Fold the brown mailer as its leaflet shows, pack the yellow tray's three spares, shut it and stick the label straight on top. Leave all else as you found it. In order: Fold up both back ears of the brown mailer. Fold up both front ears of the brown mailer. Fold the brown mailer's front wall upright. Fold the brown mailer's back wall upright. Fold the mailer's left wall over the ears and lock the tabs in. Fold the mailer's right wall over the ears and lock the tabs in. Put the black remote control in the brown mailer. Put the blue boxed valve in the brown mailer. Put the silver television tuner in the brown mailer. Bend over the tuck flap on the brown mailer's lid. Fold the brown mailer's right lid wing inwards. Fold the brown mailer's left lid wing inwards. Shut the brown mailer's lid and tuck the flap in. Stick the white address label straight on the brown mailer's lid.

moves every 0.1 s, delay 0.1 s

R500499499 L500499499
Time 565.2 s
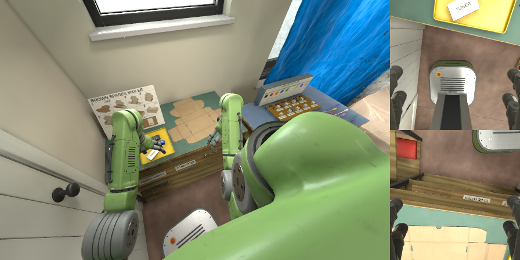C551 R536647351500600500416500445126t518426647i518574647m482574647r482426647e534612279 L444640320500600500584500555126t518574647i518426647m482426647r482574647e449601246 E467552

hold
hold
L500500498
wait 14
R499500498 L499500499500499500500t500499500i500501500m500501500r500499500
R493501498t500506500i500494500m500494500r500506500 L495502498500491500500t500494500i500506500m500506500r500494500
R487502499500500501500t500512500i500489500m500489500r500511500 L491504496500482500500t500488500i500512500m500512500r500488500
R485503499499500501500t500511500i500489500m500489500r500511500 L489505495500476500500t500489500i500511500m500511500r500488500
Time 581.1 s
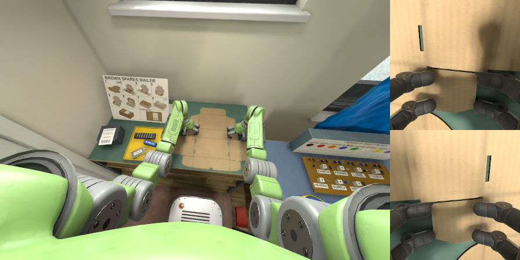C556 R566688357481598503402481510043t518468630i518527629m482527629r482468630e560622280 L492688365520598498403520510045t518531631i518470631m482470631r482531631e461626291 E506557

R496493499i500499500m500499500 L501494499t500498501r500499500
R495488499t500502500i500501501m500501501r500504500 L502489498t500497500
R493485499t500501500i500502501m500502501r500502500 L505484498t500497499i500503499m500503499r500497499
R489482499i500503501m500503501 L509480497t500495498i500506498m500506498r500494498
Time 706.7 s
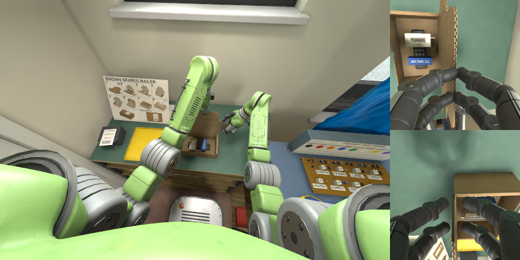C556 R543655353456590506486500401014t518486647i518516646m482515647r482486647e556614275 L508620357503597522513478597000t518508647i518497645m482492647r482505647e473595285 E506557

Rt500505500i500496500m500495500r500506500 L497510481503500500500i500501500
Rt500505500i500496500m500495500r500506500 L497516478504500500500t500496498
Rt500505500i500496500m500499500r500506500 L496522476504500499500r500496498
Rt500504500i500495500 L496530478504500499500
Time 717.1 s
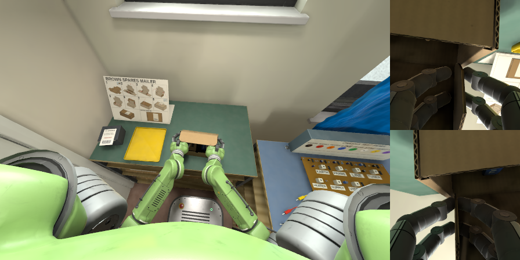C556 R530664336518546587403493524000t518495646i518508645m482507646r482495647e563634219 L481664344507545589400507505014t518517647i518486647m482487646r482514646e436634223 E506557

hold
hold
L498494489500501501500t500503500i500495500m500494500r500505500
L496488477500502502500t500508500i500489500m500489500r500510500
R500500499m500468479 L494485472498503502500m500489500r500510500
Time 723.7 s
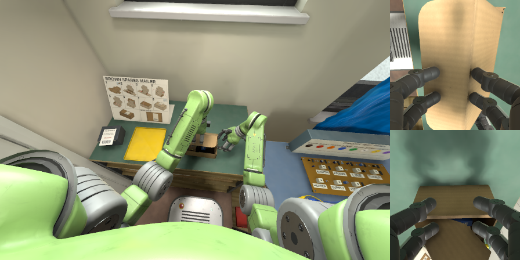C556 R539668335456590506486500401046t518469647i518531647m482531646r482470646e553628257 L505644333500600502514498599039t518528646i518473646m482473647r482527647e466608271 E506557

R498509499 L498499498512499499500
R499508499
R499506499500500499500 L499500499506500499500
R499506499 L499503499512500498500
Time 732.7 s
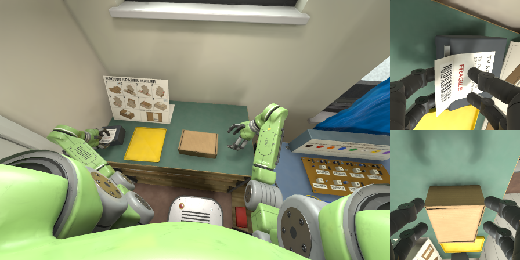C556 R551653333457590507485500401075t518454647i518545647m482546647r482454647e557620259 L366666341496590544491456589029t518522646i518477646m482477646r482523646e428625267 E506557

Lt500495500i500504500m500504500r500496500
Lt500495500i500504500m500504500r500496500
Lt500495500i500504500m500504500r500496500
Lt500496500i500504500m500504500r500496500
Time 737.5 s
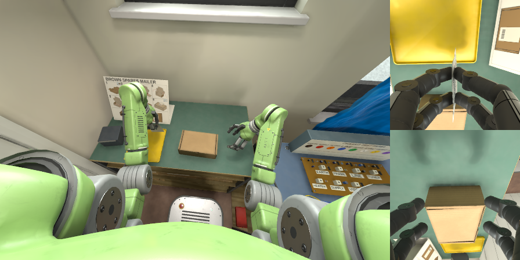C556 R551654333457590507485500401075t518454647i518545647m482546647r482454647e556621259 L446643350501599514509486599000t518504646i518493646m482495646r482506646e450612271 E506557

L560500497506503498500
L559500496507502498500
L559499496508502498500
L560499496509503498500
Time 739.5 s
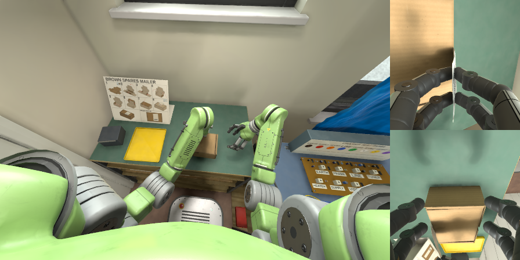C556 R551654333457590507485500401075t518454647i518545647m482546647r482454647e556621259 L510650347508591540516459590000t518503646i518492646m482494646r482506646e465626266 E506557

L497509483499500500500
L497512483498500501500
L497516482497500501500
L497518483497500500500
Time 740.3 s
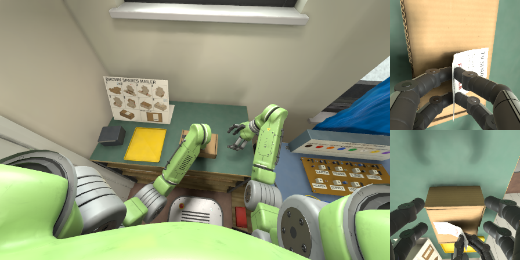C556 R551654333457590507485500401075t518454647i518545647m482546647r482454647e556621259 L508663334507593536516464592000t518503646i518492646m482494646r482506646e458631256 E506557

L499506497
hold
hold
hold
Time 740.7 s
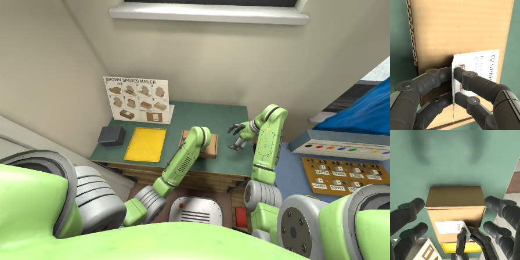C556 R551654333457590507485500401075t518454647i518545647m482546647r482454647e556621259 L508667333507594534516466592000t518504646i518493646m482494646r482506646e457632255 E506557

hold
hold
L498499499
hold
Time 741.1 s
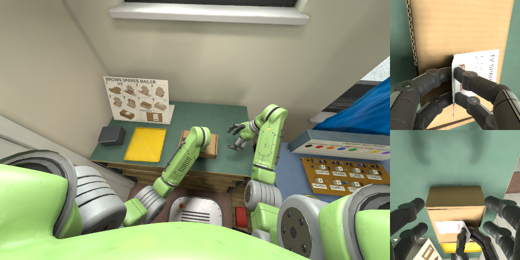C556 R551654333457590507485500401075t518454647i518545647m482546647r482454647e556621259 L508667333507594534516466592000t518504646i518493646m482494646r482506646e457632255 E506557

hold
L499500499
hold
R494504500 Lt500493497i500510496m500509496r500492496
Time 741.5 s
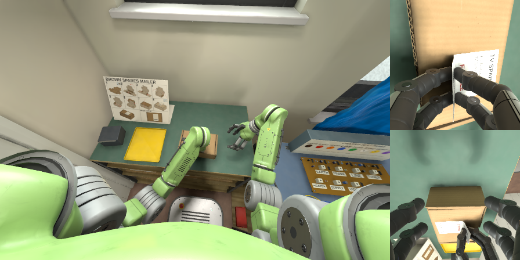C556 R551654333457590507485500401075t518454647i518545647m482546647r482454647e556621259 L508667333507594534516466592000t518504646i518493646m482494646r482505646e457632255 E506557

R486512500 L500499500t500499500i500501500m500501500r500499500
R479519501 L500498502t500501500i500499500m500499500r500501500
R475524502 L500498503t500502500i500498500m500499500r500501500
R477524501 L500498502t500502499i500498499m500498499r500502499
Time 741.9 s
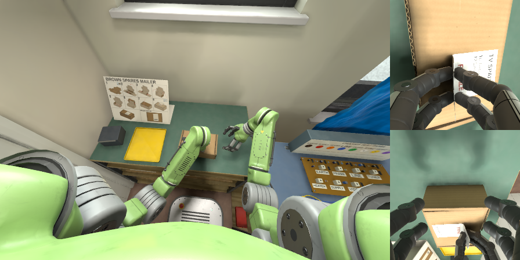C556 R544661334457590507485500401075t518454647i518545647m482546647r482454647e555625258 L508667334507594534516466592000t518505647i518491646m482492647r482507646e458632255 E506557

R485521500 L500498502t500503500i500497500r500503500
R492519499 L500498502t500510500i500490500m500491500r500509500
R496517499 L500499502t500515500i500483500m500486500r500514500
R499512499 L500499502t500514500i500480499m500486500r500513500
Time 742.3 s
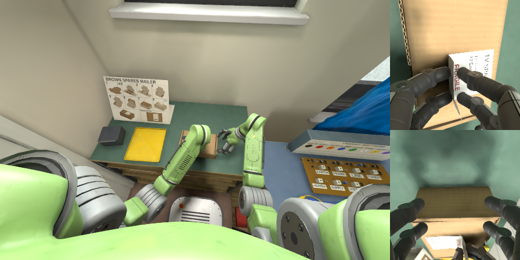C556 R538669335457590507485500401075t518454647i518545647m482546647r482454647e553630256 L508666335507594534516466592006t518509646i518487646m482490646r482511646e458632256 E506557

R500505499 L500499502t500509500i500483499m500491500
Li500488499
L499499501i500493500
Rm500499501 Li500496501
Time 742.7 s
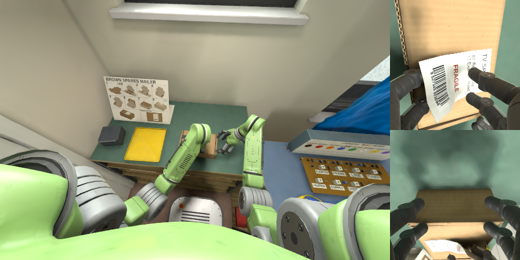C556 R538671335456590507485501401075t518454647i518545647m482546646r482455646e553630256 L508666336507594534516465592040t518524646i518468645m482476646r482523646e459632258 E506557

Rm500498501 Li500498501
Li500500501
L499501500495500501500i500502501m500501500
L499503500485498503500i500503501
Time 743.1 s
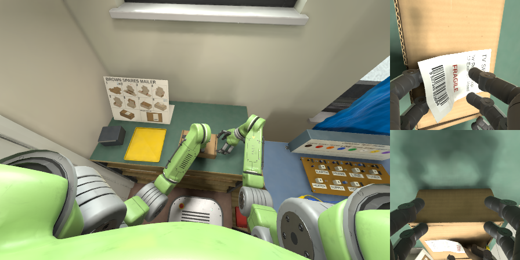C556 R538671335456589507485500401075t518454647i518545647m482547646r482455646e553630256 L508666336506594533516466593041t518524646i518467646m482475646r482524646e459632258 E506557

Rm500498501 L500504501479498504500i500506501
Rm500498501 L500504501477499504500i500507500
L500505500479500503500i500506500
Rm500497501r500499501 L500505500482500503500i500504500
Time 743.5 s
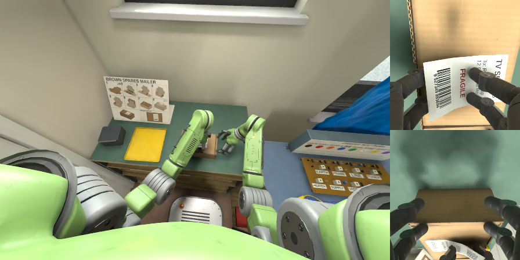C556 R538671335456589507485500401075t518454647i518545647m482547647r482455646e553630256 L508668335500600503515497599035t518524646i518473647m482476646r482524646e466626269 E506557

L499503497487500502500
Rm500496501 L498503491493500501500
L496504484497500500500
L496504478498500500500
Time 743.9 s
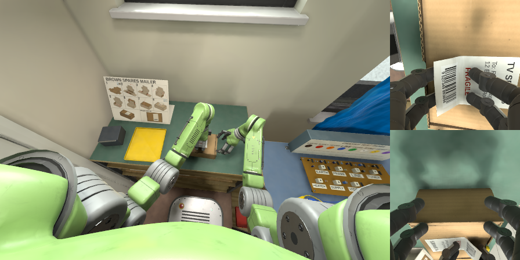C556 R538671335456589507485500401075t518454647i518545647m482546647r482455647e553630256 L508669333498599488515513598033t518524646i518476647m482476646r482524646e469620277 E506557

Rm500496500 L496505476t500500501
L496505477
L496504483
Rr500499500 L497504491
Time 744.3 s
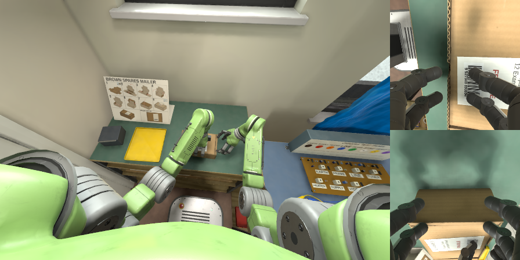C556 R538671335456589507485501401075t518454647i518545647m482546647r482454647e553630257 L507669325498599487515513598033t518524646i518476647m482476646r482524646e466622271 E506557

L499504502
L501504514
L503503524
L504502530r500503501
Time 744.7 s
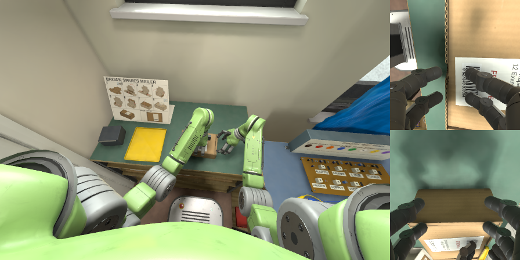C556 R538671335456589507485501401075t518454647i518545647m482545646r482454647e553630257 L507669327498599486515514598028t518520646i518476647m482476646r482522645e467621272 E506557

L504502531t500506502
Rr500501501 L503502529t500507502r500504502
L502502525t500508502r500505502
Rr500501500 L502502520t500509503
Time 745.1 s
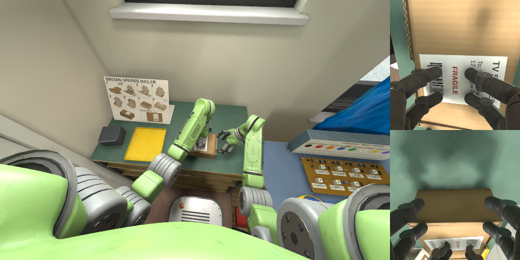C556 R538671335456590507485501401075t518454647i518545647m482545646r482454647e553630257 L509669340498599486515515598028t518520645i518476647m482476646r482521646e472618283 E506557

L501503514t500510503r500506502
Rm500497501 Lr500506502
Lt500510502r500506502
L498504500
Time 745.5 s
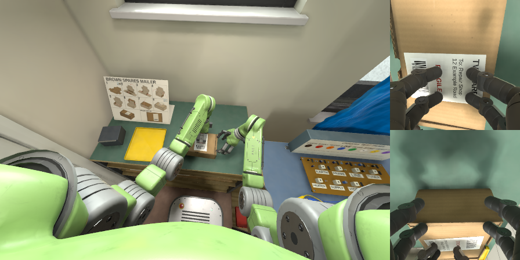C556 R538671335456589507485500401075t518454647i518545647m482546646r482454646e553630257 L510668345498599486515514598029t518521646i518476647m482476646r482522646e474617288 E506557

Lt500510502r500507502
Lt500509502
Lt500509502
R500500499r500501501 L499499500t500515502i500495500m500494501r500513501
R500492499 L499489500t500522501i500489500m500489500r500520500
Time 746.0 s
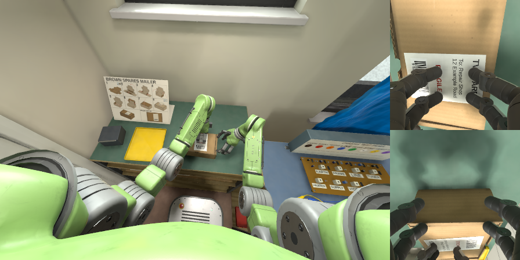C556 R538671335456590507485500401075t518454647i518545647m482545647r482454646e553630257 L510668345498599486515514598034t518525647i518476647m482476646r482524647e474617288 E506557

R503483499 L496479500501500500500t500525498i500484500m500484500r500520499
R508478498m500501500 L491472498502500500500t500511499i500486500m500486500r500511499
R512477496 L484470496503500500500t500499499r500503499
R515478495m500502499r500500499 L477471495504500499500t500494500m500495500
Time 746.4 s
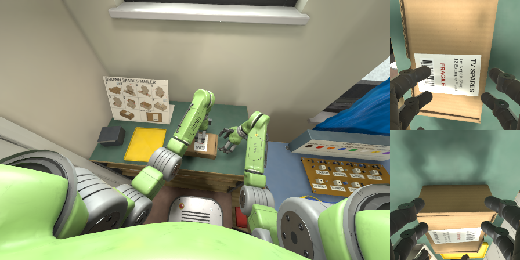C556 R541664334457590507485500401075t518454647i518545647m482543647r482455647e553628256 L507659344498599488515512598073t518549647i518460647m482460647r482544647e472613285 E506557

R517479496 L472473495505500499500t500495500r500499500
R518481497 L469475496505500500500
R518483498m500501500 L471477497505500500500
R517483498 L475479497505500500500
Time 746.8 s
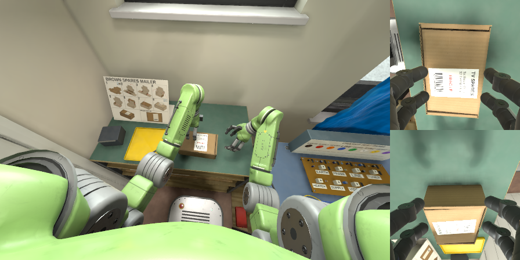C556 R549656333457590507485500401075t518454647i518545647m482545646r482455646e555624258 L495647343500600496515504599070t518543647i518458647m482457647r482543647e466608280 E506557

R512487497 L482485498503500500500
R505494498 L491493498
R501499499
L500500500
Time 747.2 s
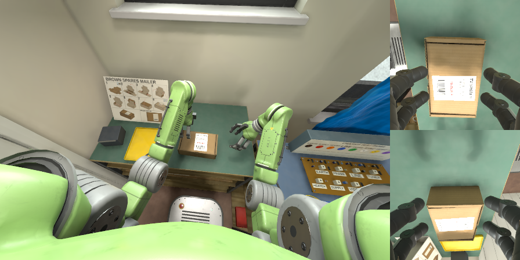C556 R553651333457590507485500401075t518454647i518545647m482545647r482455646e557620259 L489642343500600500515500599070t518543647i518458647m482457647r482543647e462606276 E506557

hold
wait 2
R499499499
hold
R499500499
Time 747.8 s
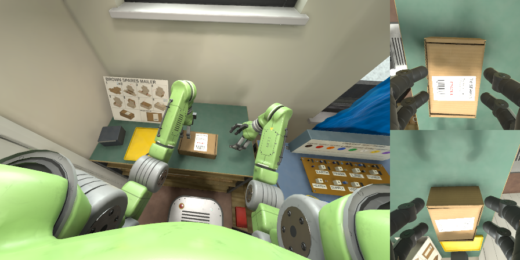C556 R553651332457590507485500401075t518454647i518545647m482545647r482455646e557620259 L489642343500600500515500599070t518543647i518458647m482457647r482543647e462606276 E506557

R499500499
hold
hold
hold
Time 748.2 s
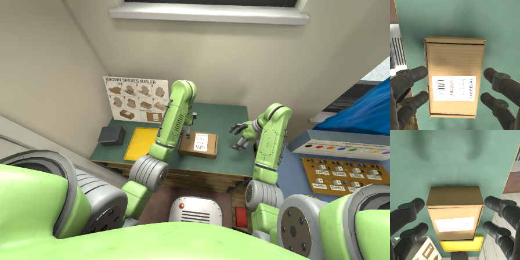C556 R553652332457590507485500401075t518454647i518545647m482545647r482455646e557620259 L489642343500600500515500599070t518543647i518458647m482457647r482543647e462606276 E506557

hold
hold
hold
hold
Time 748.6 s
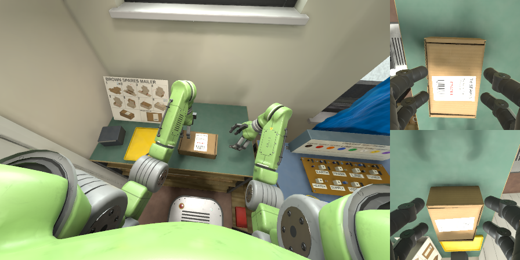C556 R553652332457590507485500401075t518454647i518545647m482545647r482455646e557620259 L489642343500600500515500599070t518543647i518458647m482457647r482543647e462606276 E506557

done
